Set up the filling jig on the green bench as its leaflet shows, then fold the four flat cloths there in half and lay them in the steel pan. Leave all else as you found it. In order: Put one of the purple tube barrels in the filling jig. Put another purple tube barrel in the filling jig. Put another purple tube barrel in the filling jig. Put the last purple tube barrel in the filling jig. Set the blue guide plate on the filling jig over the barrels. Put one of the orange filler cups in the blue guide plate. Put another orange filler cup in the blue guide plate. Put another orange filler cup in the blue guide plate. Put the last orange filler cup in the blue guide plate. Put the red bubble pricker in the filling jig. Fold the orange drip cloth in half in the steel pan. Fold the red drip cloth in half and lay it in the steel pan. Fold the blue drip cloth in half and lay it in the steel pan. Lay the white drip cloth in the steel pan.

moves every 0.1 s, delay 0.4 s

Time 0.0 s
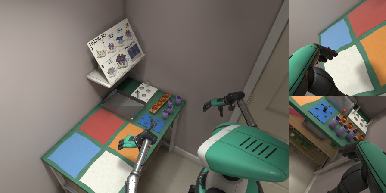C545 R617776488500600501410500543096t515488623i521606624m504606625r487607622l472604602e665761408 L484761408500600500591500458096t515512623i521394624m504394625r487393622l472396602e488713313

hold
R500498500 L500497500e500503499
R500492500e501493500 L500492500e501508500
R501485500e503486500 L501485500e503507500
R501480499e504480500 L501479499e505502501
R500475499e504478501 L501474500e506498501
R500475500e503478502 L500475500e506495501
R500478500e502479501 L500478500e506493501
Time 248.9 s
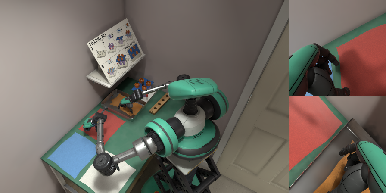C545 R465814528498600501407498536068t515490624i515603625m507544574r490540566l478539560e571749534 L409807475500600504594501467035t515488625i515419625m506456574r490460566l479461559e452756381

R499500513500504499500
R499502513500503499500
R499503512500503500500
R499504511500503500500
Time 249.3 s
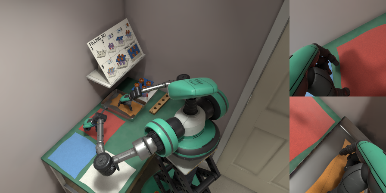C545 R464813534498600501408498540068t515491624i515603625m507544574r490540566l478539560e570748534 L409807475500600504594501467035t515488625i515419625m506456574r490460566l479461559e452756381

R500506508500502500500
R500507504500501500500
R500508502500501500500
R500506501
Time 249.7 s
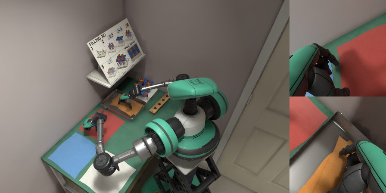C545 R463814539499600501411499545068t515491624i515603625m507544574r490540566l478539560e569748533 L409807475500600504594501467035t515488625i515419625m506456574r490460566l479461559e452756381

R500504500
hold
hold
hold
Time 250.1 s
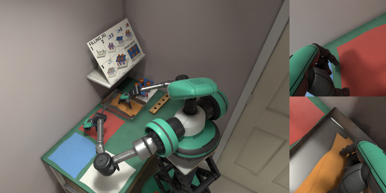C545 R463817542499600500412499547068t515491624i515603625m507544574r490540566l478539560e568749532 L409807475500600504594501467035t515488625i515419625m506456574r490460566l479461559e452756381

R500501501
R500501501500501500500
R499501501500503500500
R499501501500504500500
R499500501500504500500
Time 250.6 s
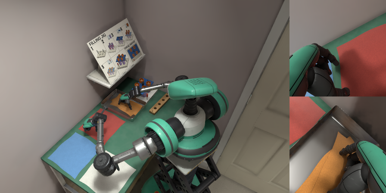C545 R463818542499600500412499547068t515491624i515603625m507544574r490540566l478539560e568750532 L409807475500600504594501467035t515488625i515419625m506456574r490460566l479461559e452756381

R498500501500504500500
R498501501500505500500
R499501501500505500500
R499500502
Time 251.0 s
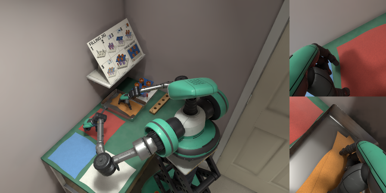C545 R463818542499600500414499551068t515490624i515603625m507544574r490540566l478539560e567750531 L409807475500600504594501467035t515488625i515419625m506456574r490460566l479461559e452756381

R499500501501502500500
Rt501501500
R500500500500501500500
hold
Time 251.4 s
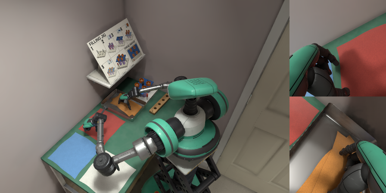C545 R462818543499600500417499556068t515490624i515603625m507544574r490540566l478539560e566751530 L409807475500600504594501467035t515488625i515419625m506456574r490460566l479461559e452756381

Rt501501500
hold
R500500500500499500500t500501500
Rt500502500
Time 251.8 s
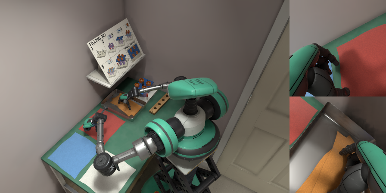C545 R462818543500600501418499558068t515490623i515603625m507544574r490540566l478539560e565750530 L409807475500600504594501467035t515488625i515419625m506456574r490460566l479461559e452756381

R500500501500498500500i501501500
R500500502500496500500t500503501
R500500502500496500500t500503501
R500500502500496500500
R500500502500495500500t500502500i500499500
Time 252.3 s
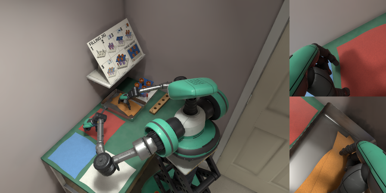C545 R462818543500600501418499557067t516492623i515603625m507544574r490540566l478539560e565751530 L409807475500600504594501467035t515488625i515419625m506456574r490460566l479461559e452756381

R500501503500495501500
R500501503500496501500
R500500502500496500500i499502499
R499500502500496500500i499504499
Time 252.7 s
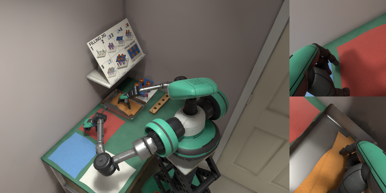C545 R462818544500600500414500551065t516494624i516604624m507544574r490540566l478539560e566751530 L409807475500600504594501467035t515488625i515419625m506456574r490460566l479461559e452756381

R499501501500497500500t499501500
R500501501500498500500i499505498
Ri500504499
hold
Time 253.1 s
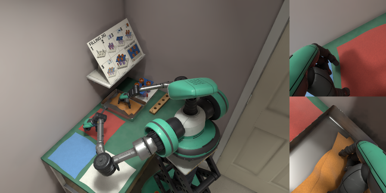C545 R461818545499600501411499545062t516494624i515600626m507544574r490540566l478539560e566751531 L409807475500600504594501467035t515488625i515419625m506456574r490460566l479461559e452756381

hold
R500500500i501500500
Ri500498500
Ri500498501
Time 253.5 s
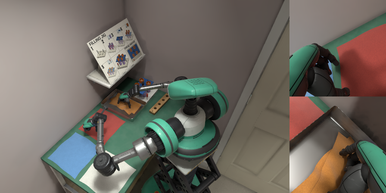C545 R461818545500600500410499543064t516494624i515603624m507544574r490540566l478539560e566751531 L409807475500600504594501467035t515488625i515419625m506456574r490460566l479461559e452756381

hold
hold
hold
hold
hold
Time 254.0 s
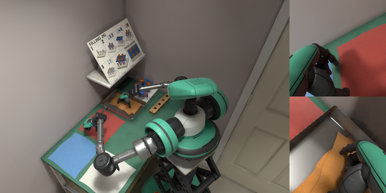C545 R461818545500600500410500543064t515495624i515604624m507544574r490540566l478539560e566751531 L409807475500600504594501467035t515488625i515419625m506456574r490460566l479461559e452756381

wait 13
Ri501499500
hold
hold
hold
hold
hold
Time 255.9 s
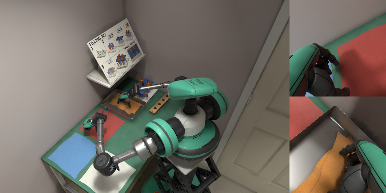C545 R461818545500600500410499543064t515494624i515602625m507544574r490540566l478539560e566751531 L409807475500600504594501467035t515488625i515419625m506456574r490460566l479461559e452756381

Ri499500500
Ri499499500
Ri499498500
Ri500499500
hold
Ri500501500
hold
Ri500501500
hold
hold
hold
Rt501500500
hold
hold
hold
hold
hold
hold
Rt500501500
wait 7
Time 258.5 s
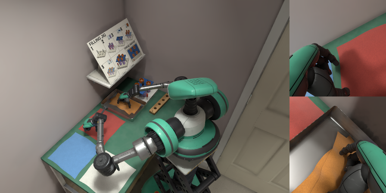C545 R461818545500600500410500543064t515495624i515603624m507544574r490540566l478539560e566751531 L409807475500600504594501467035t515488625i515419625m506456574r490460566l479461559e452756381

Rt499500500
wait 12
R501498500
R501496500t501500500
R500494500t500498500e500494502
R500494499t500496500
hold
hold
hold
hold
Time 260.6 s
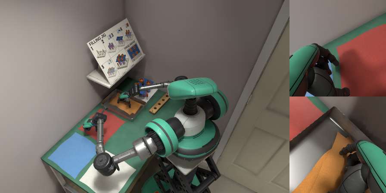C545 R461817545499600500410499543064t516494624i515603624m507544574r490540566l478539560e567750531 L409808475500600503594501467035t515488625i515419625m506456574r490460566l479461559e452756381

R500498500t500509501i500490501 L501500502500501500500t500492500i500506500
R501496499t500515501i500485501 L502499503501502500500t500487500i500511500
R501493499500501500500t500514501i500486501 L502499505501504501500t500487500i500512500
R501492499500502500500t500511500i500488500 L503499508502506501500t500498500i500502500
R502492499500503500500t500511500i500488500 L504499511502507500500t501494499i501507499m500500499r500500499l500500499
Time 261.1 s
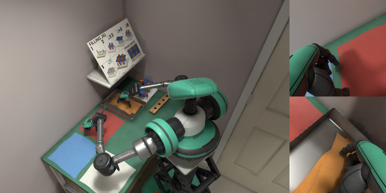C545 R462816545499600500410499543067t515491624i515603624m507544574r490540566l478539560e567749532 L409807475500600503594501467035t515488625i515419626m506456574r490460566l479461559e452756381

R503492498500505501500t500512500i500489500 L504498512502508500500t500497500i500505500m500500501r499500500l500501500
R505493498499507501500t500511500i500488500 L505497514503510501500t500497499i500504499m499500500r499500500
R506494496499508501500t500509500i500488500 L506497516503512501500t500494499i500507499m500500498r500500498l500500499
R507496495499509501500t500509500i500494500 L507497519504513501500t500499500i500501500m500500501r501500500l500499500
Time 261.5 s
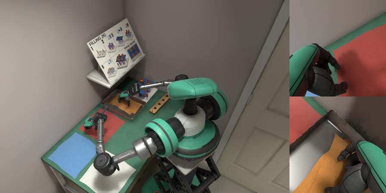C545 R462813544499600500411499545041t515508625i515584625m507544574r490540566l478539560e567748532 L410807478499600505592503460019t515477625i515429626m506456574r490460566l479461559e452756382

R508497495499510502500t500509500i500494500 L507497520504514500500t500496499i500504499m500500499
R508497495499511502500t500503499i500495499r500500499l501500499 L507497521504515500500t500502501i500498501m500500501l500500501
R508497494499511501500t500501500i500497500l501500500 L508497522505515501500
R509497494498511501500t500502499i500498499 L507498521505515501500m500500501
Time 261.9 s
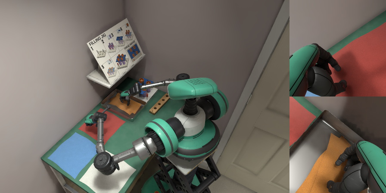C545 R464810543497600500416498555021t515521625i515569626m507544574r490540566l478539560e569747534 L413806485500600509584505446009t515471624i516436625m506456573r490460565l478461559e452757383

R509497494498510502500t500507499i501495499m500500499r500500499l500500499e504498502 L507497520504515501500
R508497494499510502500t500501500i500499500m499500500r500500501l499500500e503497502 L507497521504514501500
R508497495499511501500t500503500i500497500r500500499l500500499 L507497521505514500500
R508498495499511501500t499498501i499503501m500500501r500500501l500500501 L508499521505515499500
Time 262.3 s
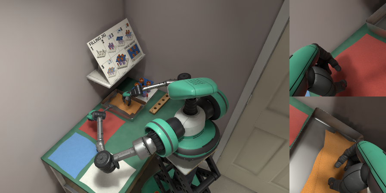C545 R467809541494600499426497568014t515526624i515565625m507544574r490540566l479539559e572747535 L416805495501599515570510429011t515472624i516435626m506457574r491460566l478461559e451759387

R508497494499511502500t500499500 L507498521505515499500
R509497494498511502500 L507499521505514500500
R508497494498511501500 L507499521505514500500
R508498494499511501500 L507499521505514499500e501503520
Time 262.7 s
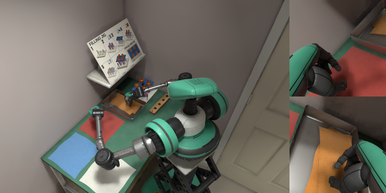C545 R471808538491600498439496579009t515530624i516562625m506544574r490540565l478539559e574747536 L418804504505598520552515416011t515472625i516435626m506457574r491460566l478461560e451761392

R508498494499511501500 L507498522505514499500
R508498494499511501500 L507498522505515499500
R508499494500511501500 L507500522505515499500
R508499494500511501500 L507499522505514500500
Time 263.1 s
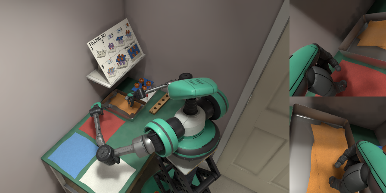C545 R474807536487599497453496588011t515528624i515565626m506544574r490540566l478539560e575748536 L422804514511596525533520408011t515472625i516435626m506457574r491460566l478461560e451764399

R508500494499511501500 L508499522504513500500
R508500494499511500500 L511502523502511500500
R508500494500511500500e495499498 L515504525500509500500
R508501494500510500500 L517505526499507501500
